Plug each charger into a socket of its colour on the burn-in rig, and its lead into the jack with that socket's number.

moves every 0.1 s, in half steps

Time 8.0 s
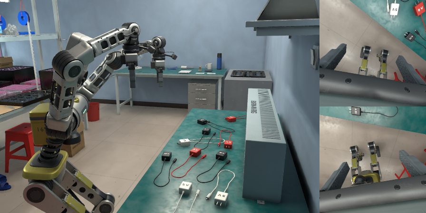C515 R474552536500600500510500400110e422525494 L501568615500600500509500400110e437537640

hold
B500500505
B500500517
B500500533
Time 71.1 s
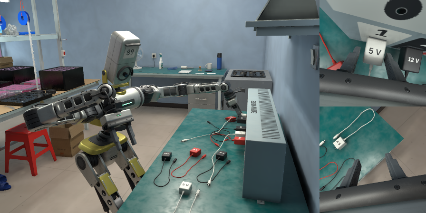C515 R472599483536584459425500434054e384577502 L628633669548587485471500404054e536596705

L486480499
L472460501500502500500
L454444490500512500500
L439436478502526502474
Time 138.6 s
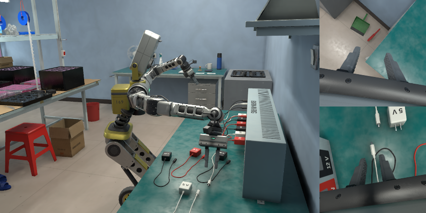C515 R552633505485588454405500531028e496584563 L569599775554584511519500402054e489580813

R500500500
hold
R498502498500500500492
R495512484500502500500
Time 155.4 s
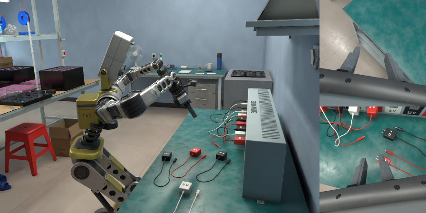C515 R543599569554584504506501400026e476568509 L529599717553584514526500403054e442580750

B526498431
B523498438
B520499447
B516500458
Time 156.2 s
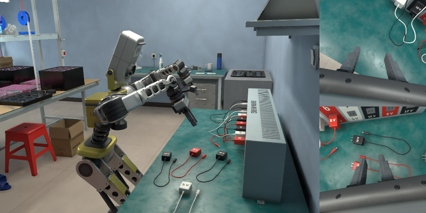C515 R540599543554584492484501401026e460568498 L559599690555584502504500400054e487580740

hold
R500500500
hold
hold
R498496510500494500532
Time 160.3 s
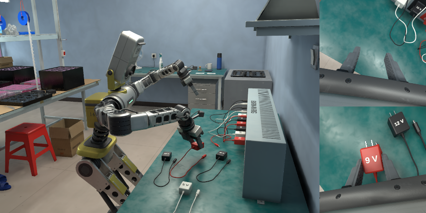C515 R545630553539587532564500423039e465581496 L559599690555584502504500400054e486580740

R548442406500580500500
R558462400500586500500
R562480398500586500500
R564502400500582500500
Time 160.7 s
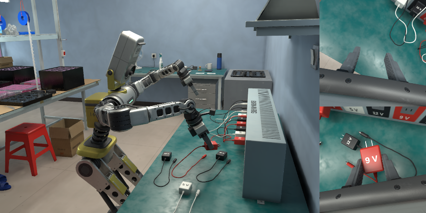C515 R556622534549587507513500401039e465577497 L559599690555584502504500400054e486580740

R566520404500574500500e545490524
R563534420500552500500e545500524
R556540440498532498500e545508524
R545540462
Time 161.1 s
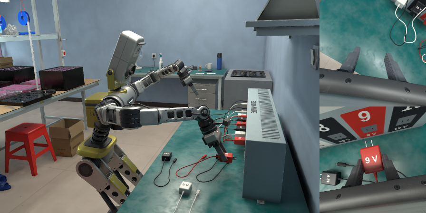C515 R569628517548587486472500404039e474577502 L559599690555584502504500400054e486580740

R535532479500504500500
R518520493500500500500
hold
hold
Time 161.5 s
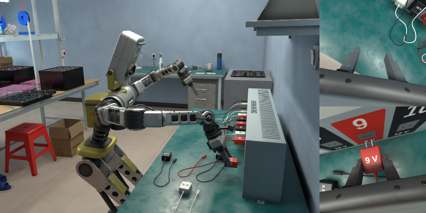C515 R574633514548587485471500404039e478579504 L559599690555584502504500400054e486580740

R500500500
R502500500
R508500498
R514500499
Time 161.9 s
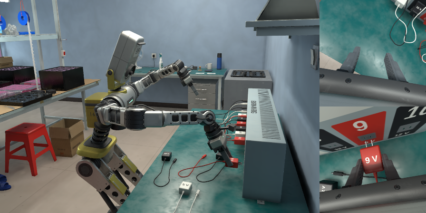C515 R575633514548587485471500404039e479579505 L559599690555584502504500400054e486580740

R516500497
R516500495
R518500495
R520500495
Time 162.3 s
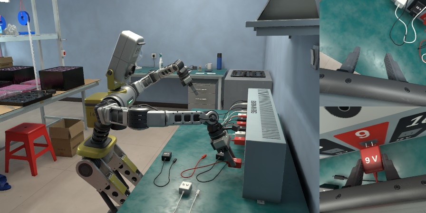C515 R578633513547587485471500404039e481580507 L559599690555584502504500400054e486580740

R524500493
R526500493
R532502491
R536502489
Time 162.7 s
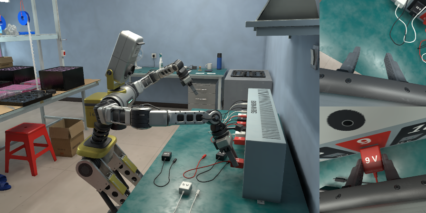C515 R580633512545588486470500404039e484580509 L558599690555584502504500400054e486580740

R532502489
R528502493
R514502497
R500502500
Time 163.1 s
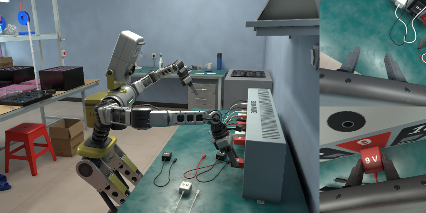C515 R580633512546588486470500404039e484580509 L559599690555584502504500400054e486580740

R496502502
R498500502
hold
hold
R498500502500500500515
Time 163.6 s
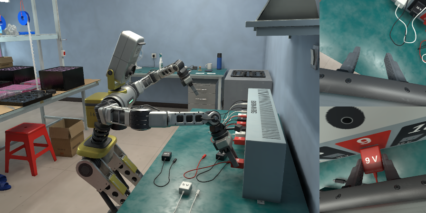C515 R580633512548587485470500404039e483580508 L559599690555584502504500400054e486580740

hold
hold
hold
R492488502e492490496
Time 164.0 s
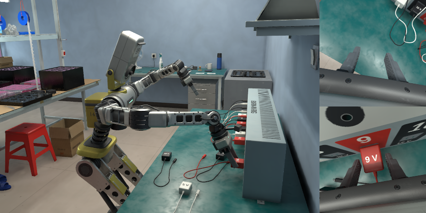C515 R580633512548587485470500404054e483580508 L559599690555584502504500400054e486580740

R480468505e480478489
R461452515500490500500
R441442524500472500500
R423442533500452500504
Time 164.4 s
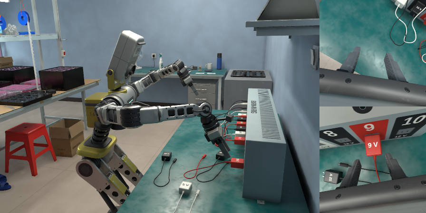C515 R570622516550586492484500401056e475576503 L559599690555584502504500400054e486580740

R410452541502438500500
R404466544502426502500
R398478546500418502500e421514469
R396488548500414500500
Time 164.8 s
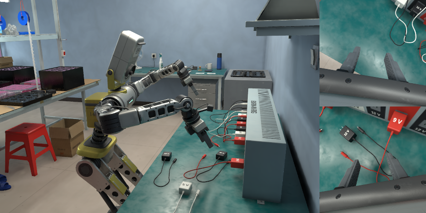C515 R551615524548587515532500405058e457578494 L559599690555584502504500400054e486580740

R394498550500412500500
R394506550500414502500
R392514548502418502500
R392524548502424502500
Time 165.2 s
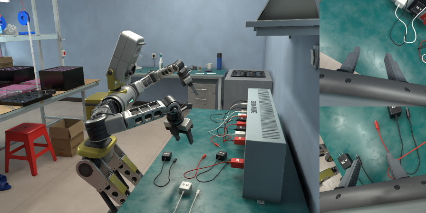C515 R525617536526587542585500448058e445583491 L559599690555584502504500400054e486580740

R396534546502432500500
R410544543502448500500
R430550539500470502500
R455550532500488502500
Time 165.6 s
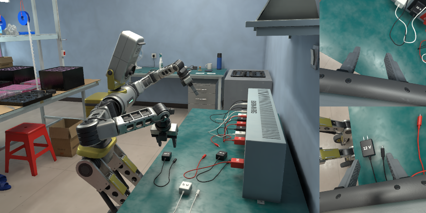C515 R508627545512587548597500477058e436588490 L559599690555584502504500400054e486580740

R477546523
R491534514
hold
R500502500
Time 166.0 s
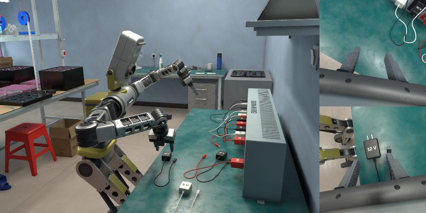C515 R506632548511587549597500478058e435589490 L559599690555584502504500400054e486580740

hold
hold
R504518508
R505534518
R505542526
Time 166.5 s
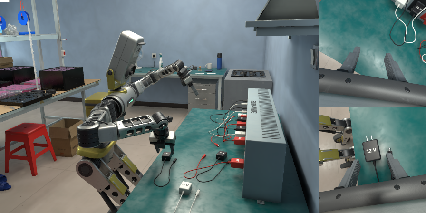C515 R507637550511587549597500478058e436589490 L559599690555584502504500400054e486580740

R505542526
R503538522e518496501 Le500502500
R503530516
R504518510
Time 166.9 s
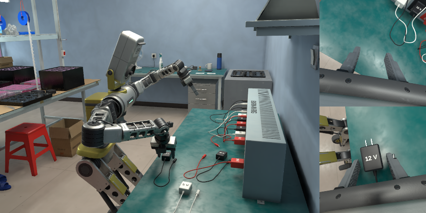C515 R508644555511587549597500478058e440589490 L559599690555584502504500400054e486580740

R500510506500500500460
R502504502500500500460
R502502500500500500460
hold
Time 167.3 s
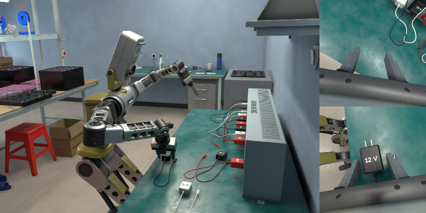C515 R508645555511587549597500478058e441589490 L559599690555584502504500400054e486580740

hold
hold
R500500500500500500461
hold
hold
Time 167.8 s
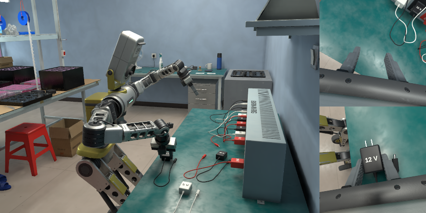C515 R508645555511587549597500478039e441589490 L559599690555584502504500400054e486580740

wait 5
R500500502
hold
hold
hold
R502476488
R507454474500502500500
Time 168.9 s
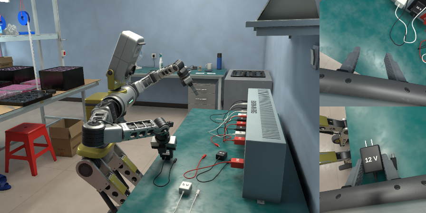C515 R508643554511587549597500478039e440589490 L559599690555584502504500400054e486580740

R524438457500518500500
R542432442500538500500
R559438430500554500500
R571448425500566500500
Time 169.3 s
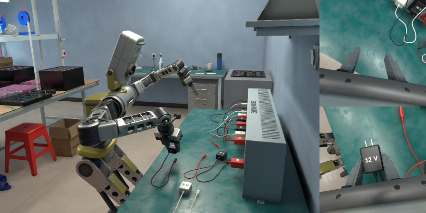C515 R518628540526587543585500448039e437588490 L559599690555584502504500400054e486580740

R579462419500578500500
R583472417500584500500
R585480417500586500500
R585490415498586500500e544480506
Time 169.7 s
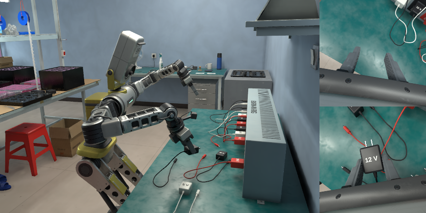C515 R536623522546587520538501408039e441586490 L559599690555584502504500400054e486580740

R585500415498584500500e552476508
R583508417498578498500e562478512
R583518421498570498500
R581526425498558500500
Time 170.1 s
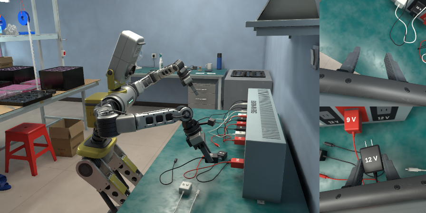C515 R552624506550587495489500401039e454581493 L559599690555584502504500400054e486580740

R574534439500538500500
R564536452500518500500
R549534468498506500500
R537528483
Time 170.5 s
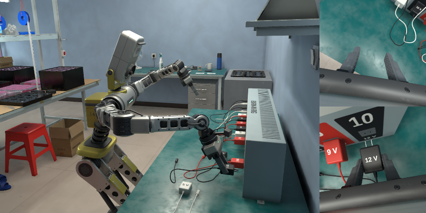C515 R567632495547587485470500405039e468582498 L559599690555584502504500400054e486580740

R520518493
hold
hold
hold
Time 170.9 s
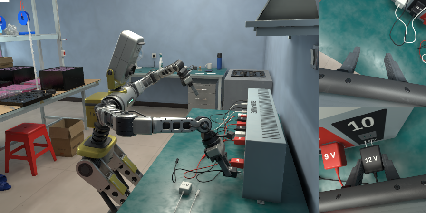C515 R568633494548587485471500404039e470583499 L559599690555584502504500400054e486580740

hold
R506500498
R512500498
R516500497
R516500497
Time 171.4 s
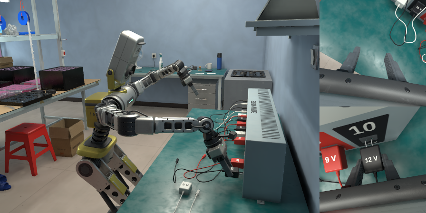C515 R570633494547587485471500404039e472583500 L559599690555584502504500400054e486580740

R518498495500500498500
R526500491
R534500489
R543500486e525498517
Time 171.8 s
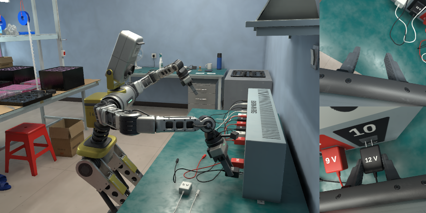C515 R570633494544589486471500404039e475583502 L558598690555583502504500400054e486580740

R551502484e533496521 L506504498
R555504482e531502521
R542504490
R522504497
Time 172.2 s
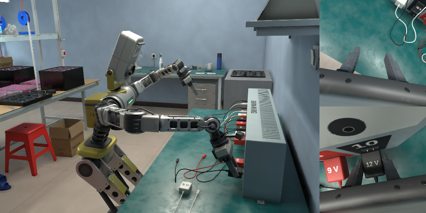C515 R575633492546588486471500404039e479583504 L559599690555584502504500400054e486580740

R508504500
R494504504
R490502506 L502500498
hold
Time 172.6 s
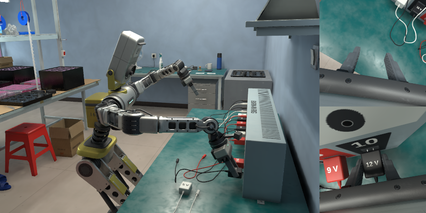C515 R575633492549586485470500405039e476583502 L559599690555584502504500400054e486580740

hold
hold
R504502502
R514504499
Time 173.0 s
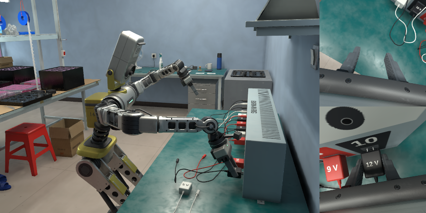C515 R575633492548586485470500404039e476583502 L559599690555584502504500400054e487580740

R520506495
R524508493
R528508491
R532510491
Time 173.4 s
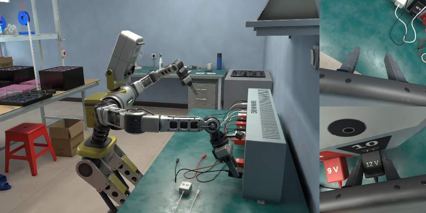C515 R575633492546588486471500404039e479583504 L558598690555583502504500400054e487580740

R534510491 L504504498
R532510491 L506504498
R522506495
R512502498
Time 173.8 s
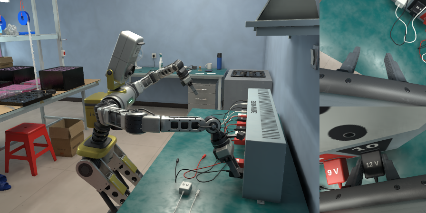C515 R576633492546587486470500404039e479583505 L559599690555584502504500400054e486580740

R502500502
R496500504 L502500498
R496498504
hold
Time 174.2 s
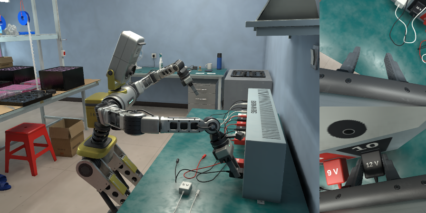C515 R576633492548586485470500404039e478583503 L559599690555584502504500400054e487580740

hold
R496498504500500500515
hold
hold
hold
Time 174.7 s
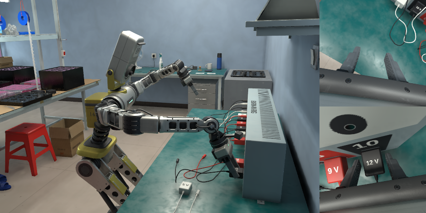C515 R576633492548586485470500405054e477583503 L559599690555584502504500400054e487580740

R494490504
R482468509
R469444521500488500500
R459428538502470502500e459472480
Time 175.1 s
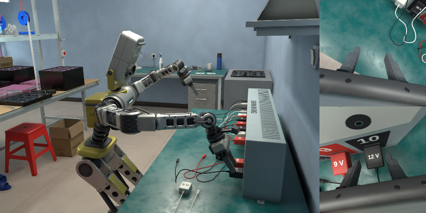C515 R572626495549586486474500404054e473581501 L559599690555584502504500400054e487580740

R454426560502452502474
R453436578500438502500
R454454594500428502500
R454472606500420502500
